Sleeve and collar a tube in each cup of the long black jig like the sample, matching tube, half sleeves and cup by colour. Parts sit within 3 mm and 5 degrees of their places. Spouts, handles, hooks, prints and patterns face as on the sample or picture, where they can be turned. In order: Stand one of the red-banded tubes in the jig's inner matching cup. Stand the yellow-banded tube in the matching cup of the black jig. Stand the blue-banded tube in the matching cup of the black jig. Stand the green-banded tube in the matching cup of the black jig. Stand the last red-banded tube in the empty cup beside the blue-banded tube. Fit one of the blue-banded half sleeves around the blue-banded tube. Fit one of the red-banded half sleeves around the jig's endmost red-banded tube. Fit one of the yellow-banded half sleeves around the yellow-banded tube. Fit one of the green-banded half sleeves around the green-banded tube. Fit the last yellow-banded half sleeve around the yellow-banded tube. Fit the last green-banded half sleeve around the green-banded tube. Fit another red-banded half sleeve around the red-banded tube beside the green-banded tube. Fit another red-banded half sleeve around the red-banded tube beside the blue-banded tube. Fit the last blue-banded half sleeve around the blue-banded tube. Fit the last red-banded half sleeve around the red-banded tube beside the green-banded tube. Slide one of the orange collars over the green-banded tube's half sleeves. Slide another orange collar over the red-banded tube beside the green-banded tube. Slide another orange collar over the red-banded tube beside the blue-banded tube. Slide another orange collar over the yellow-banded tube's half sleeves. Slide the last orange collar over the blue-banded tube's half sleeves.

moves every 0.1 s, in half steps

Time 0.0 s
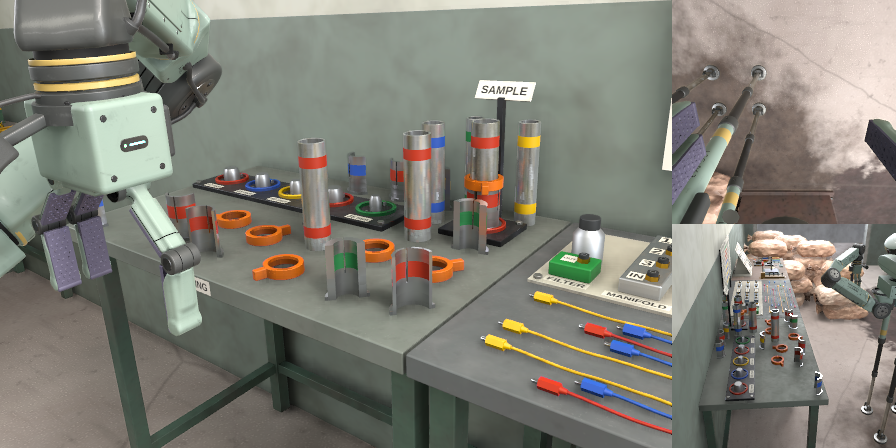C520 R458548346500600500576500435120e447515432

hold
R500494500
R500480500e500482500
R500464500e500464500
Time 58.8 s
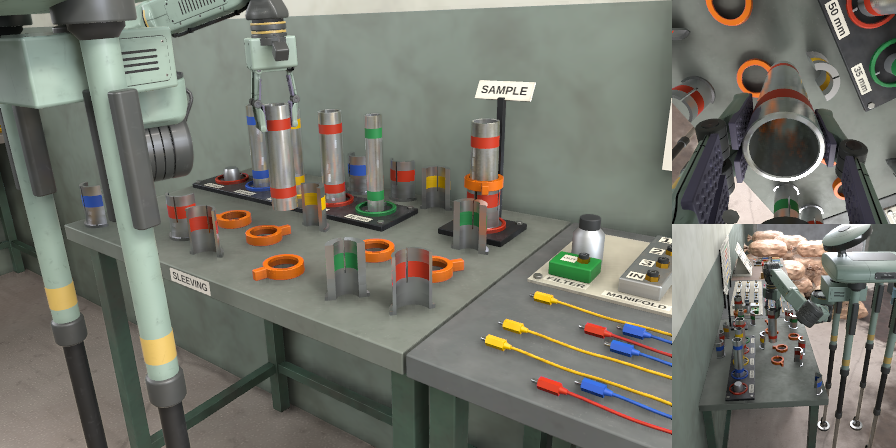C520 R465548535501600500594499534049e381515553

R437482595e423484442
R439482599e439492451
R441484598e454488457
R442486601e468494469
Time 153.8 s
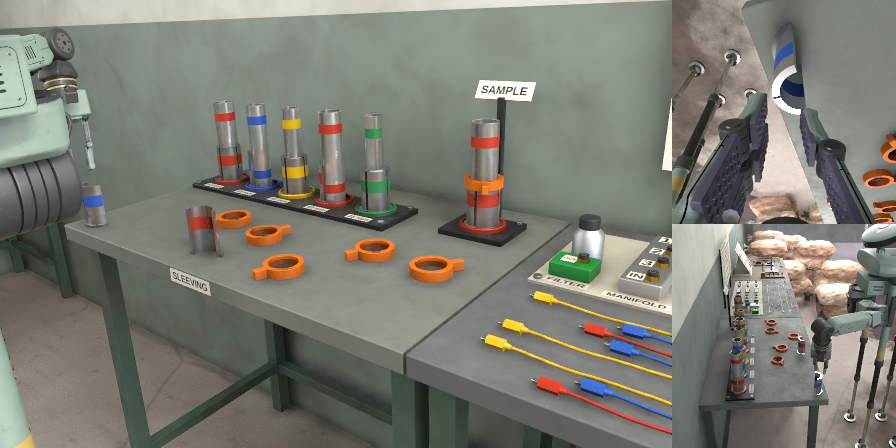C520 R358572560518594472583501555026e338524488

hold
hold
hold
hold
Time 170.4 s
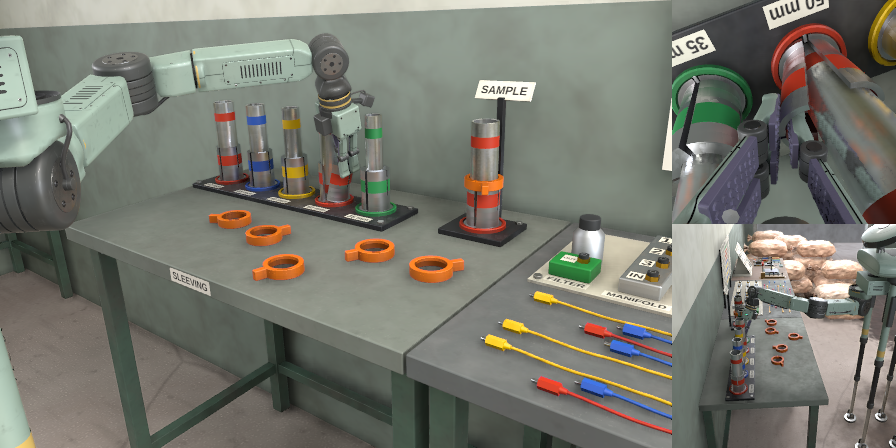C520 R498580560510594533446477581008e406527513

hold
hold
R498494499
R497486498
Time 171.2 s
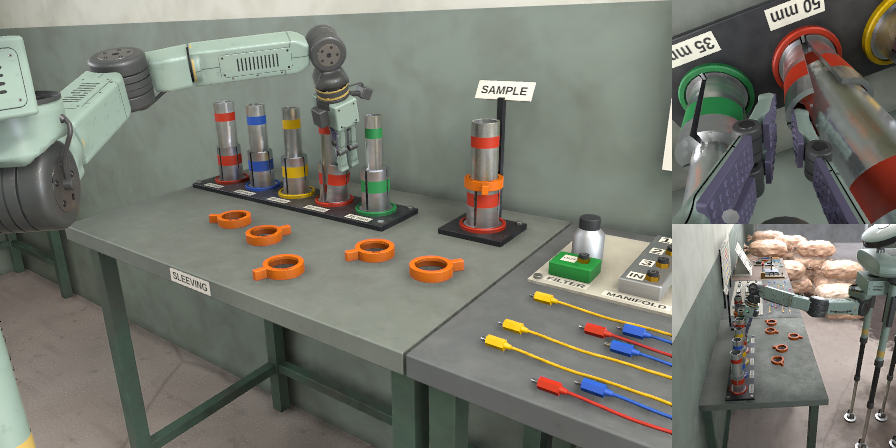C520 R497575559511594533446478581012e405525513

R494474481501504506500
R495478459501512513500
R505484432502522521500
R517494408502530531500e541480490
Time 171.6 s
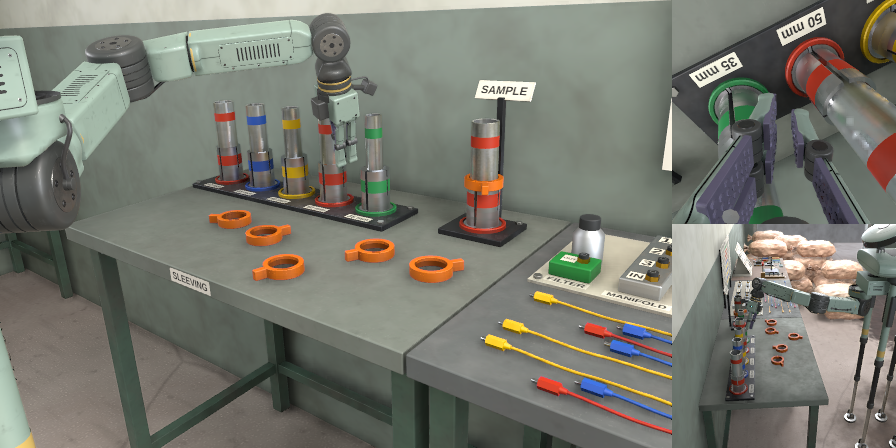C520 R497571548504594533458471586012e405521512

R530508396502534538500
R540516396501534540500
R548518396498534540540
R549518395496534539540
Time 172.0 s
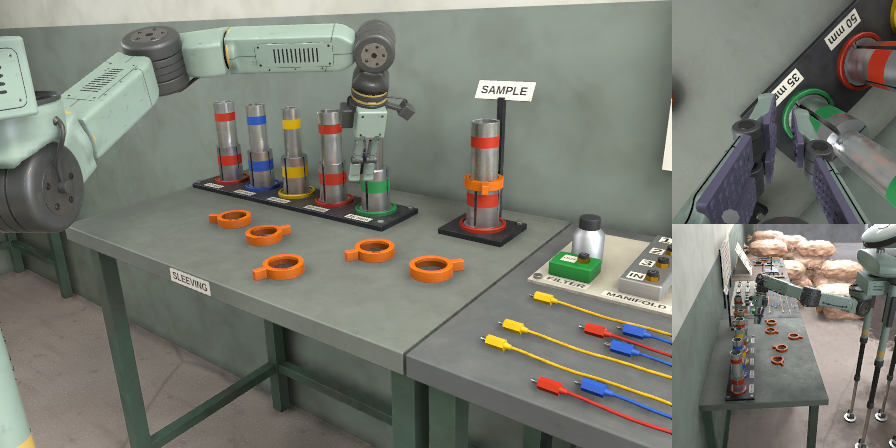C520 R506574526486593535491463593014e422518508

R549518397495532538540
R550520400494532540540
R550524396491532540540e611508445
R551524399489530539540e610504434
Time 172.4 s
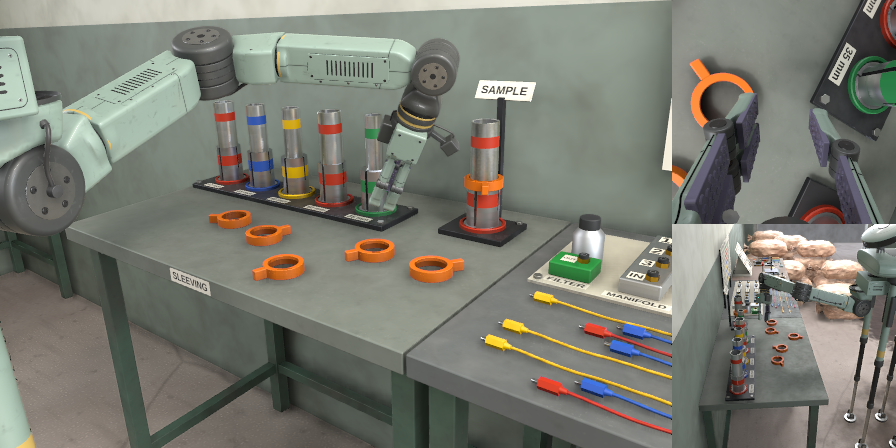C520 R516579504468588536523471593046e444519499

R550524400489530539540e609504421
R551526399486530539537e607504407
R550528400485528538500e600512399
R547528408485524534500e591522398
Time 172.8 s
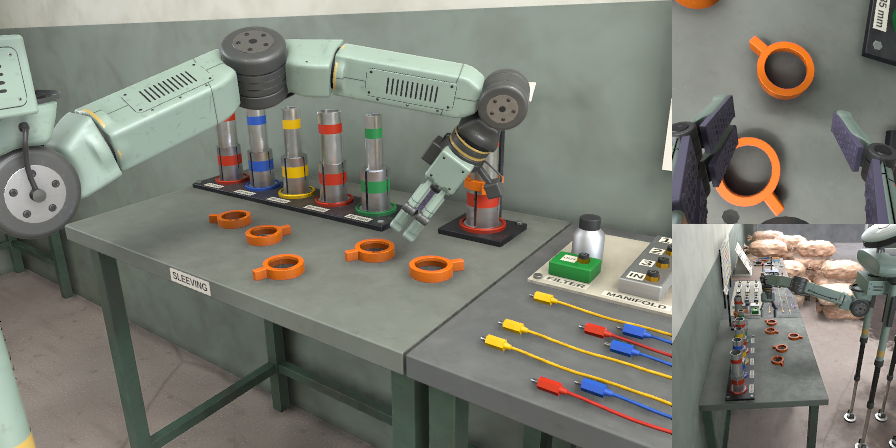C520 R527584484451579536547490588081e466520480

R537530428488520526500e567532418
R524530456493512517500e541532446
R511522478496506509500
R504510491
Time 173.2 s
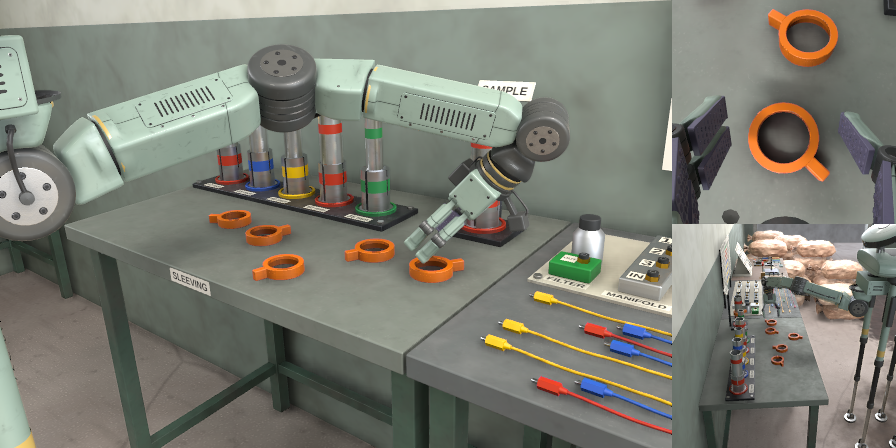C520 R531590475445575536555500584087e477527467

hold
hold
R500514503498500499500
R500530503498502499500
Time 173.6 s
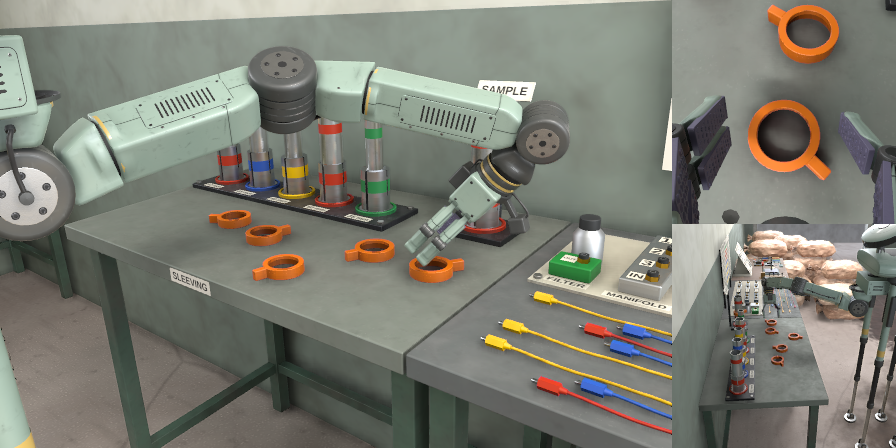C520 R531591475445576536555500584087e477527467

R499538502
R498536499
R500528500
R500518500
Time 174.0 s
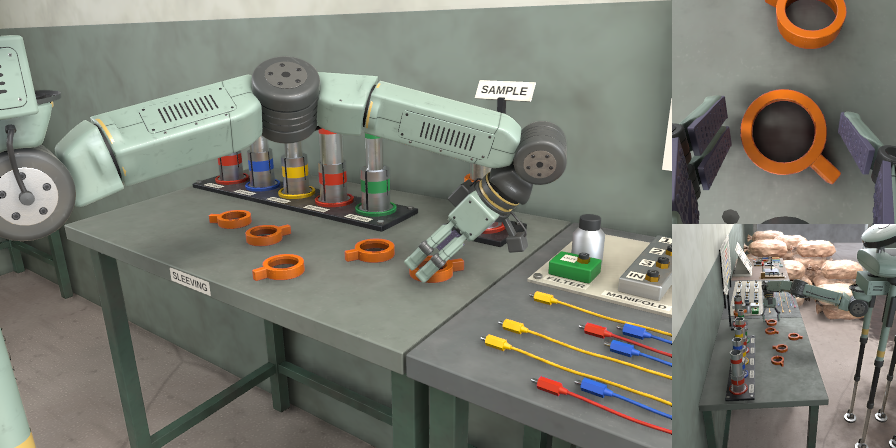C520 R531598475445576536555500583087e478531467

R500510500
hold
hold
R500498500500500500467
hold
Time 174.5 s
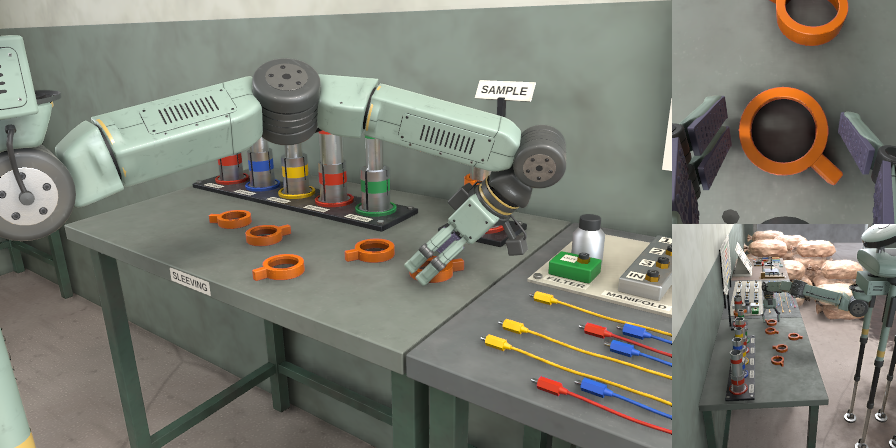C520 R531599475445576536555500583087e478532467

hold
hold
hold
hold
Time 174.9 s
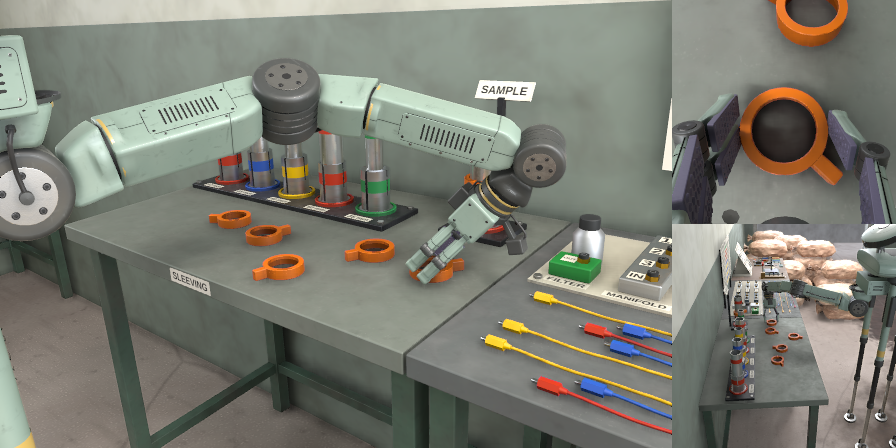C520 R531599475445576536555500583070e478531467

hold
hold
hold
hold
R500482503500502500500
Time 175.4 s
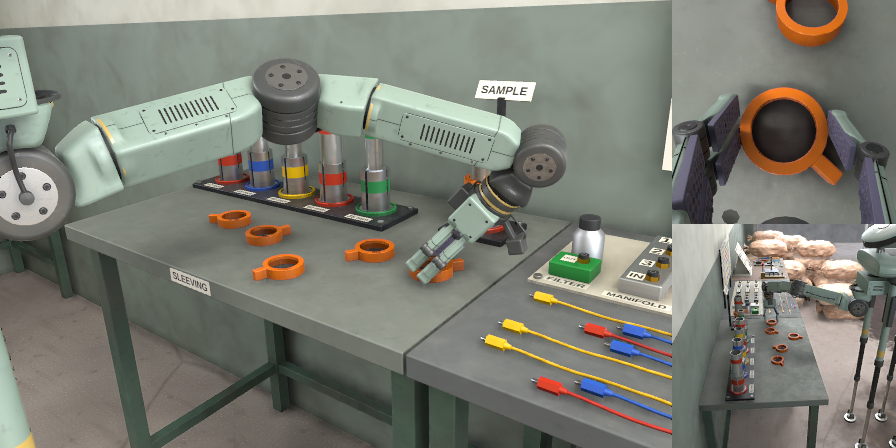C520 R531599475445576536555500583069e478531467

R499460509500506500500
R491434526500520500500
R486418547500534500500
R482412563500546500500
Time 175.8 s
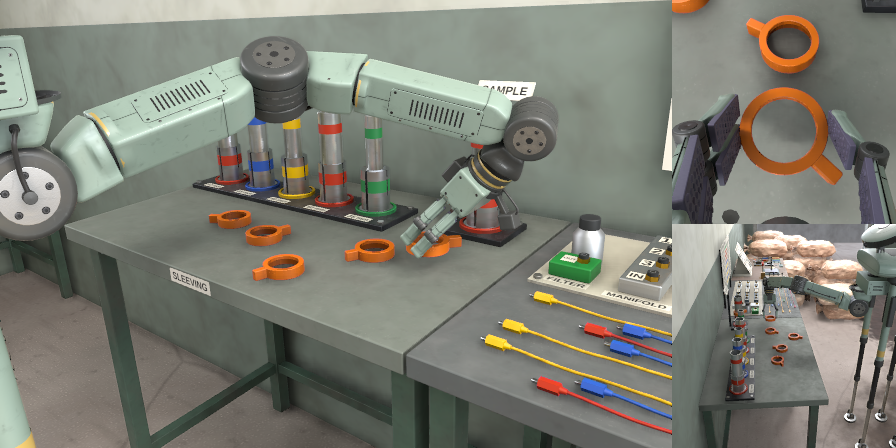C520 R530587480451576544566500575069e473522471

R480416572500552500500
R478424575500556500500
R478428578500558500500e412430550
R477432580502560501500e403458563
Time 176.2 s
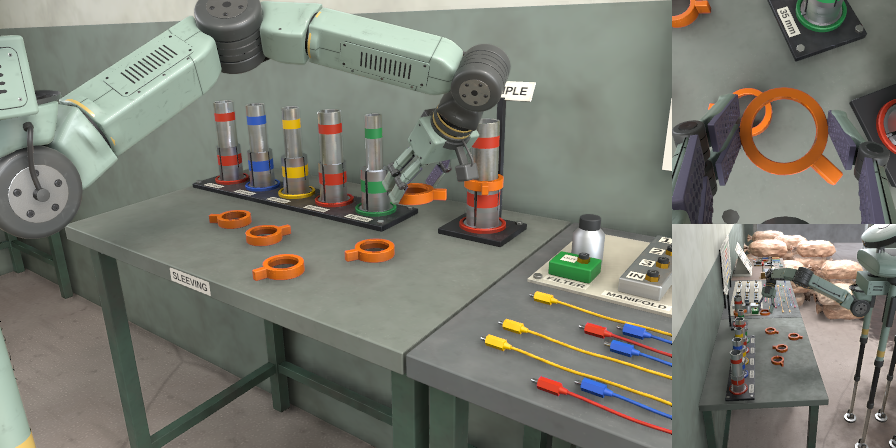C520 R525570496472576559590500543069e456505482

R479434581502560501500e396486576
R478436582500560503500e393508580
R479438581499558502500e391524576
R480442579500558500500e391540572
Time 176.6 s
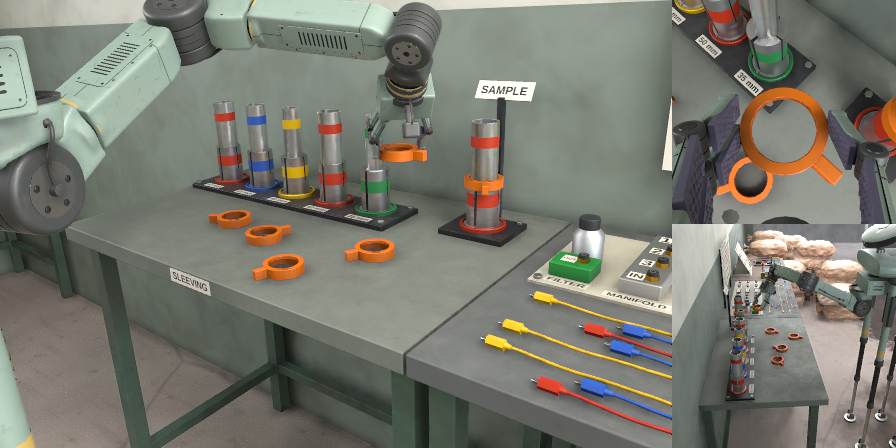C520 R521557513500576565600500500069e434505498

R480444582502560501500e390546564
R478446585502562501500e390556556
R479452581500560500500e396548541
R479458584500562500500e401540527
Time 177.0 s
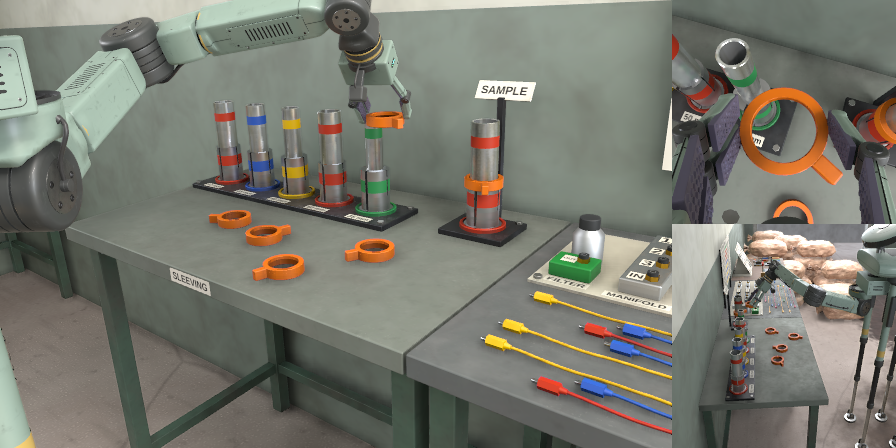C520 R516545530528576559590500457069e412516509

R481466585500562500500
R483482582500558500500
R486498574500554500500e447538511
R491514553501538498500e465528507
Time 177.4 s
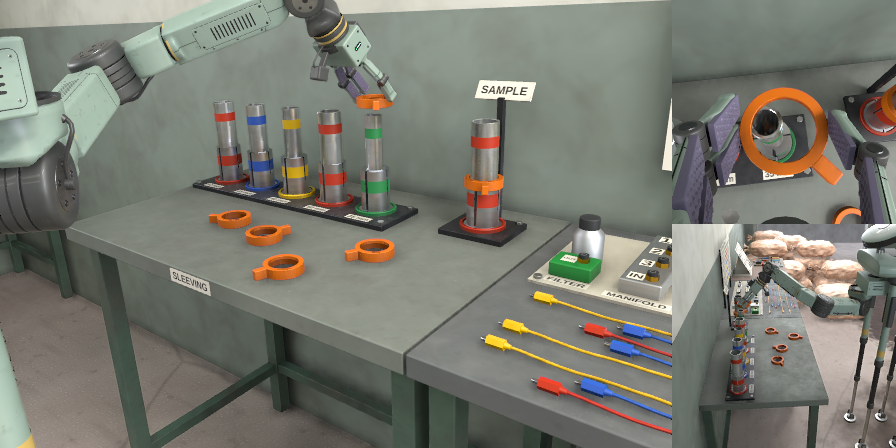C520 R513541547550576542564500423069e397523513

R494522533501522498500e481526506
R498518513500510500500e490516503
Re499506502
hold
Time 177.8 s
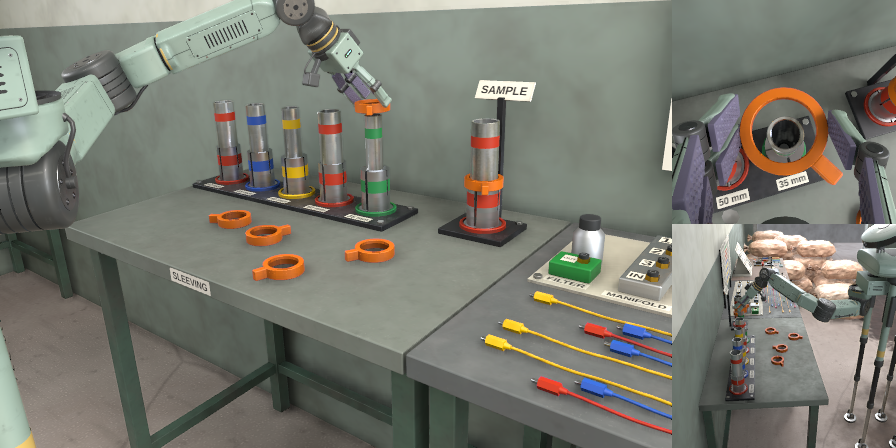C520 R512544552555575537556500417069e394527513

R501502498
hold
R501510498
R500520497
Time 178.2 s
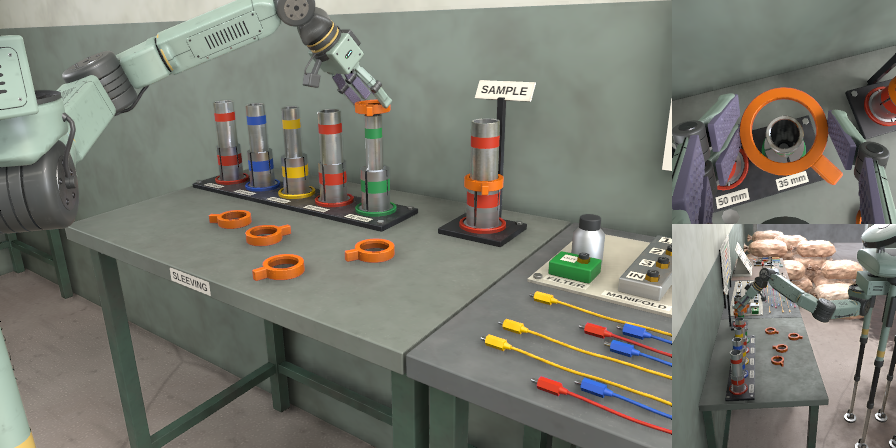C520 R512544551554576537556500417069e395527514

R500538500502500501500
R500554500
R500568500
R500576500
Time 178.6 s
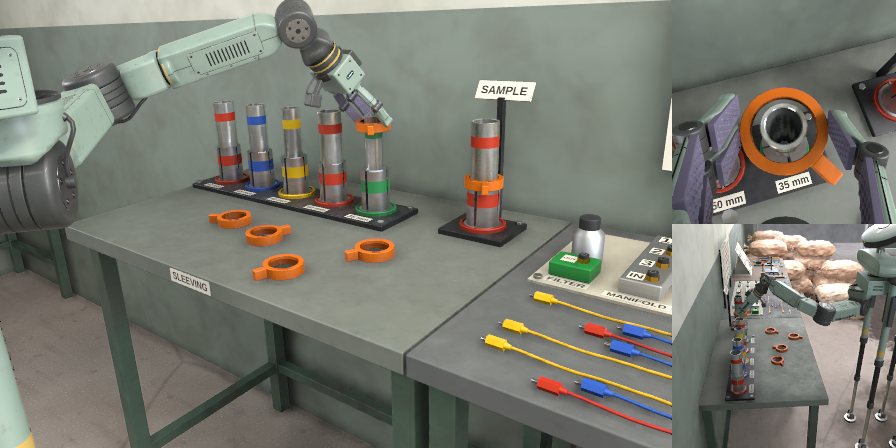C520 R512555551554576537556501417069e393532514

R500580500
R500576500
R500558500
R498540499
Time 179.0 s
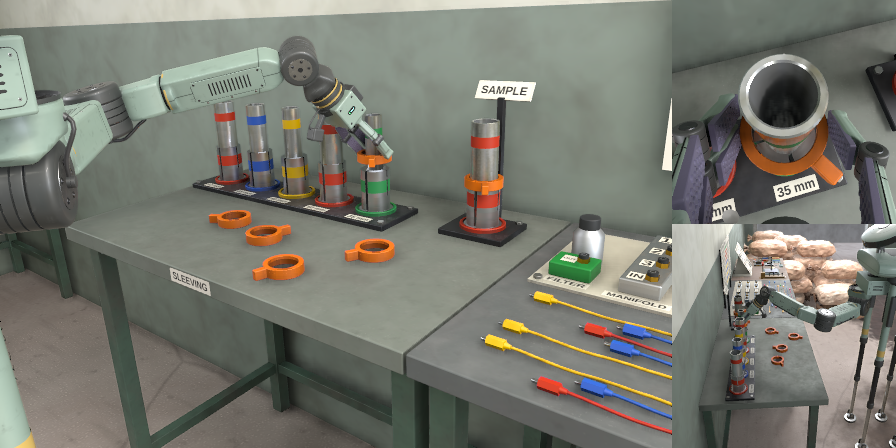C520 R512570551554575537556501417069e391539515

R498526499
R500516500
R500512500
R500512500
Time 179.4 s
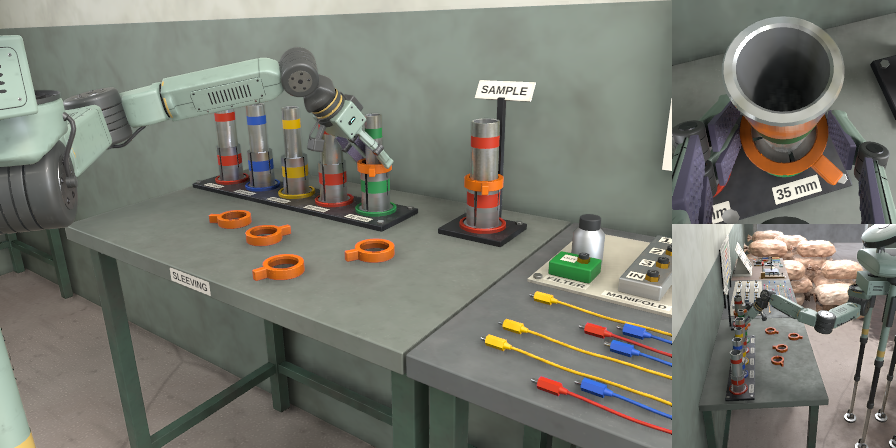C520 R512574551554575537556501417069e390541515

R500514500499500502500
R500516500
R500520500
R500522500
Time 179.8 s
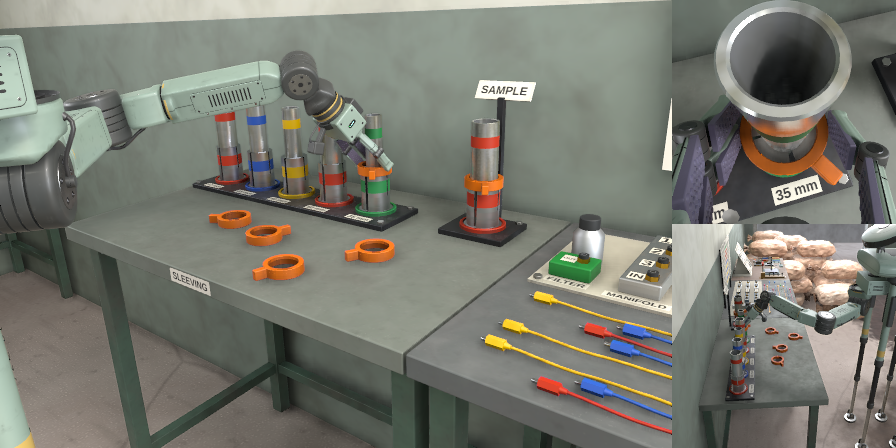C520 R512576551554575537556500417069e390542515

R500520500
R500520500
hold
hold
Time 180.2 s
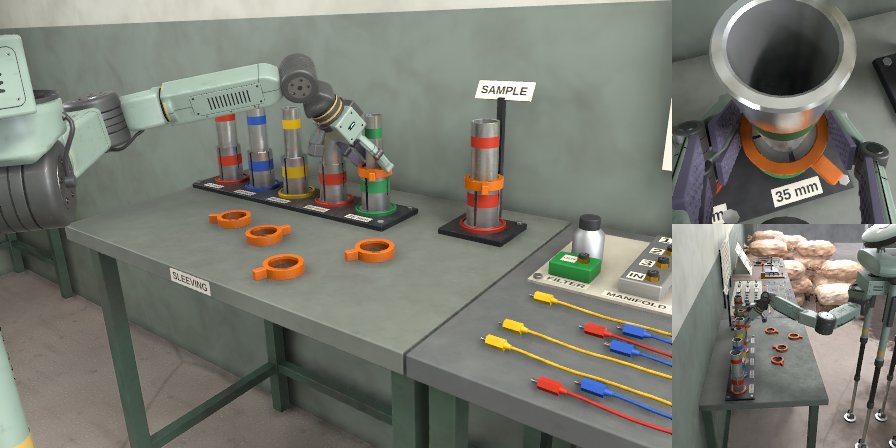C520 R512576551555575537556500417069e390543515

R500512500
R500506500
R500504500
R500502500499500502513
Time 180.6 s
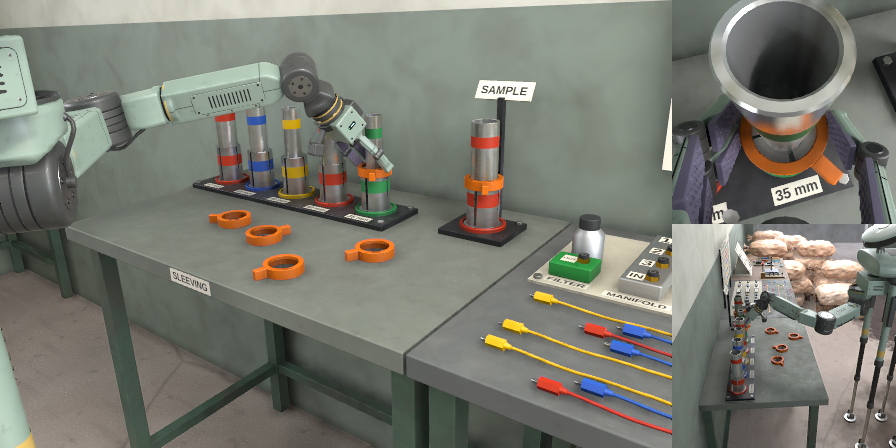C520 R512576551554575537556500417069e390542515

hold
hold
hold
R498498499
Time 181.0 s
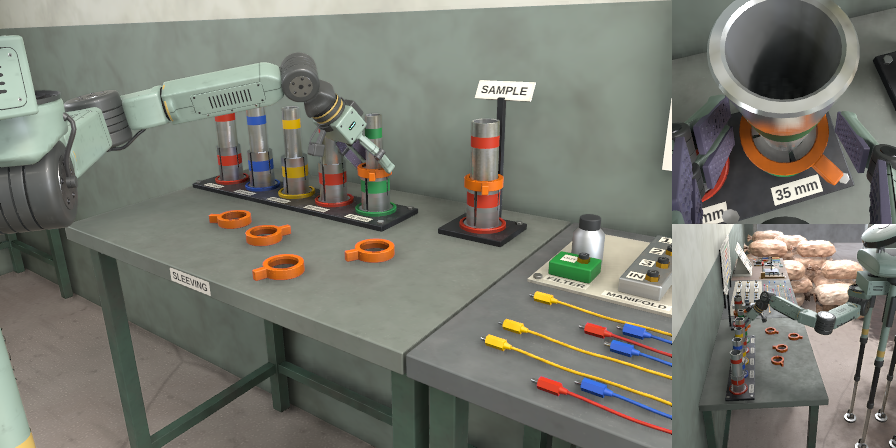C520 R512576551554576537556500417083e390542515

R487488491e488504499
R474478481e475496497
R458466470497496498500e460486494
R452462458489488495505e450484491
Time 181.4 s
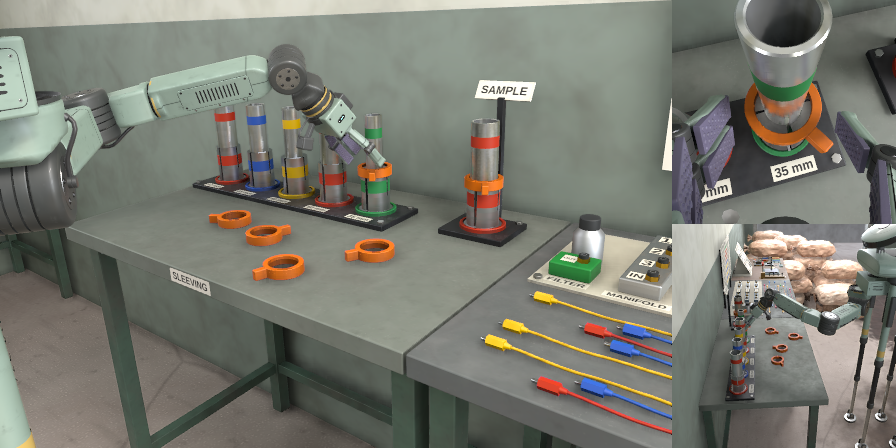C520 R506571546554576537558498418083e385541514

R463474446472470485500e460504494
R481492442454452474500
R496510438441438469500
R501520437433430466500
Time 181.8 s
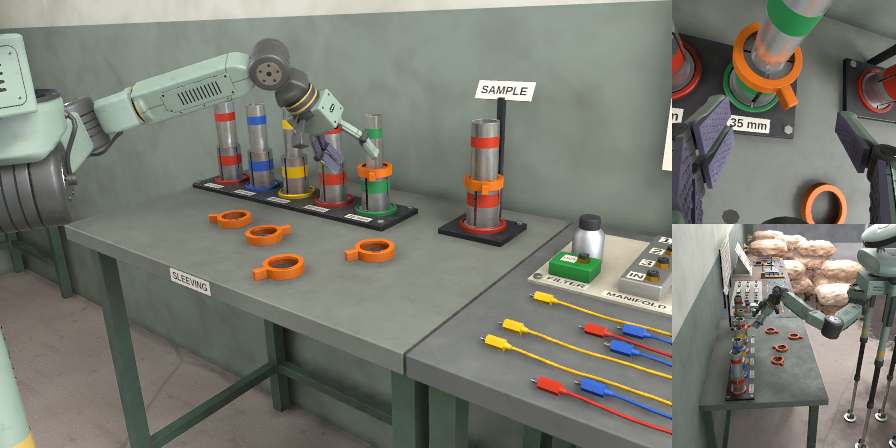C520 R502570534556577530579462452084e380545514

R507522436430428467500
R509524440429428471500
R512526439428428473500
R512526439427428475500
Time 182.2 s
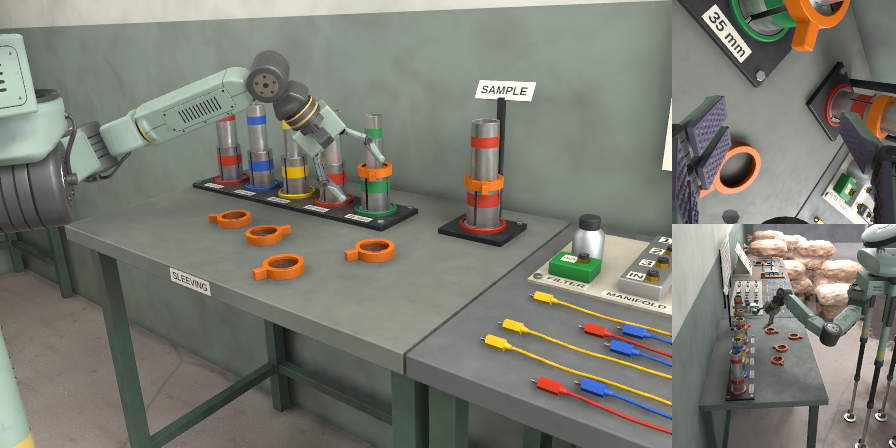C520 R504575521559578521575437522088e382555513

R512526439428428477500e519566494
R512528442428428480500
R512530442427428482500
R512530442426428483500
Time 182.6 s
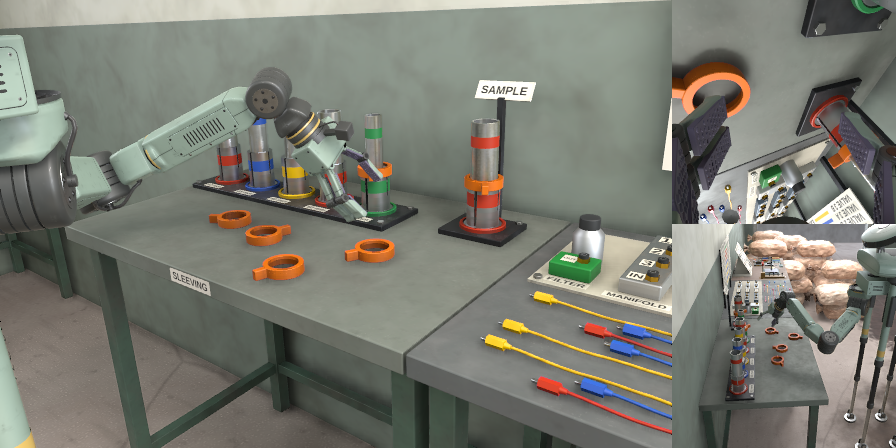C520 R506581508562577511538458583088e386569512

R511534444428430487500
R512536449433438491500
R509534464453456493500
R504530478471472496500
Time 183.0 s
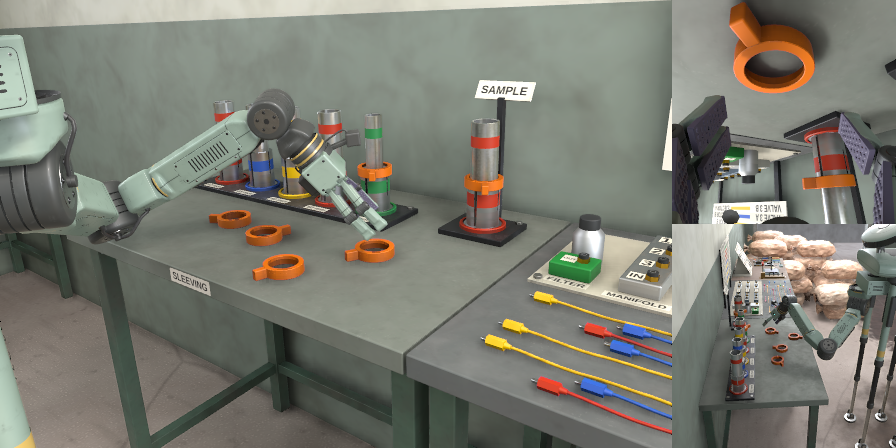C520 R508588499564576504499496600088e389582508

R501518491486486499500
R501506496
hold
R500500500
hold
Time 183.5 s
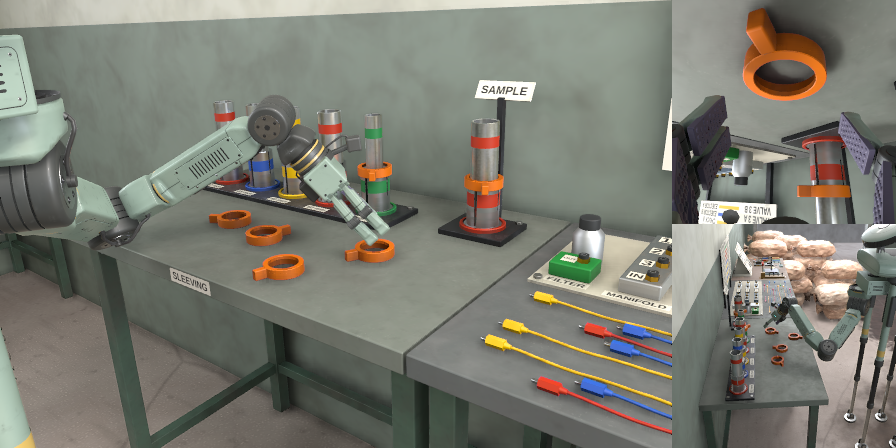C520 R508590498564577503495500600088e389585507

hold
R500514500500502500500
R500528500
R500536503
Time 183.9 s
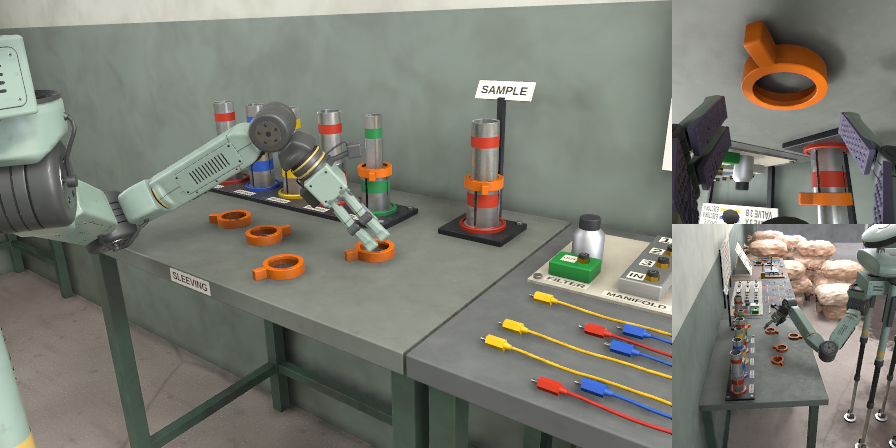C520 R508593498564577502496500600088e389586506

R499534502
R500528500
R500518500
R500510500
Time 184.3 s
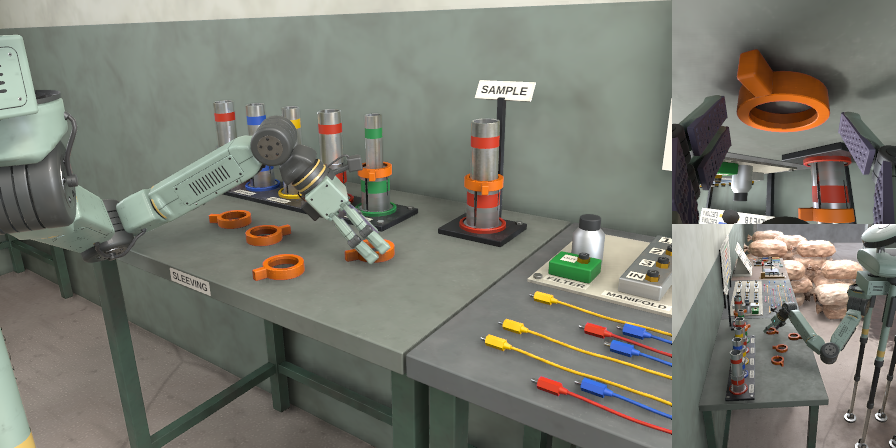C520 R508599498564577502496500600088e387590504

hold
hold
R500498500500500500467
hold
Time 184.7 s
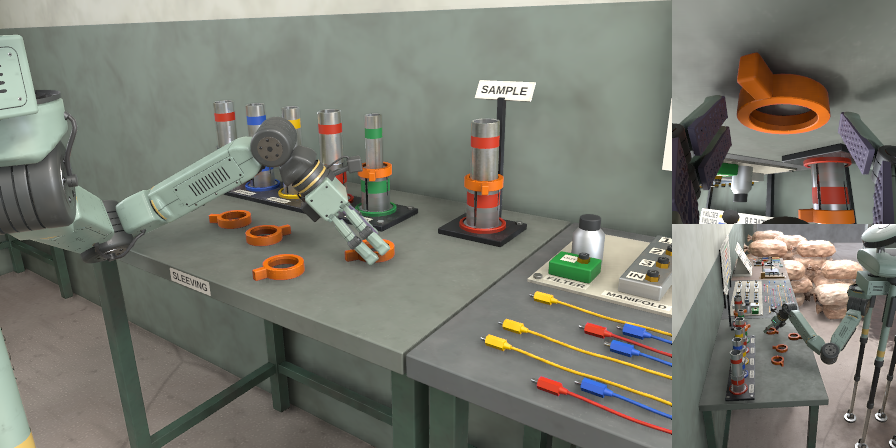C520 R508599498564577502496500600085e387590504

R500500500
hold
hold
hold
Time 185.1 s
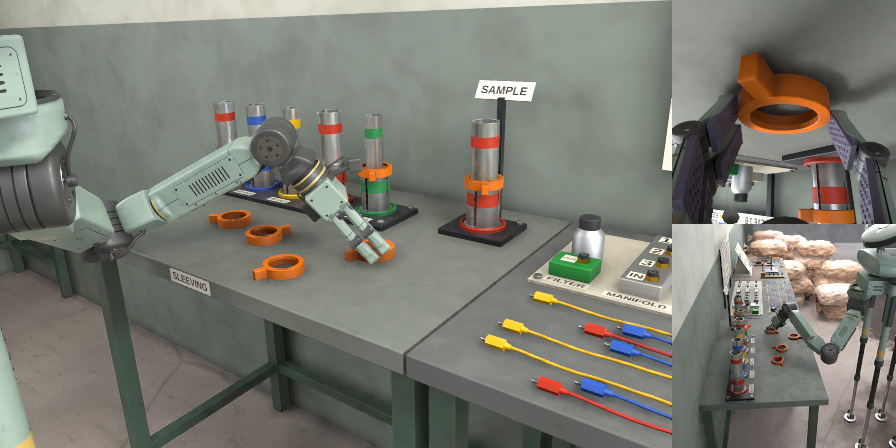C520 R508599498564577502496500600070e387590504

hold
hold
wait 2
Re496492505
Re488466516
